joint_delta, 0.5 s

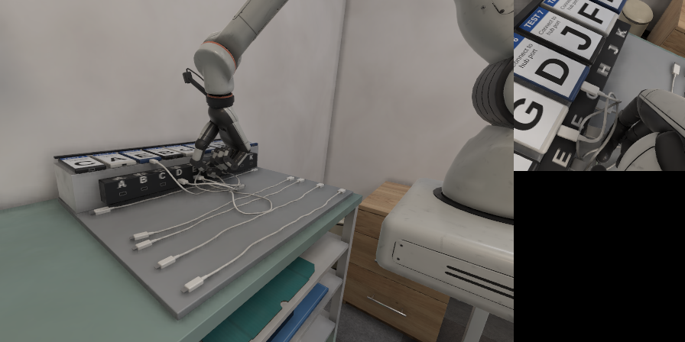R joints -16 27 106 -34 51 115, 637 126 60, 22 41 -88, -3 -90 -43, 0, tips 25 54 153, 26 81 155, 9 61 97, -14 57 86, -30 57 78. Torso joints 507. Base. Camera 122 526 254, 62 -74 -27, -76 -65 5

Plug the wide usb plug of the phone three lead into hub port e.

R440470529399618523503t499495501i499503501m500500506r500500506l500499505 B500500500
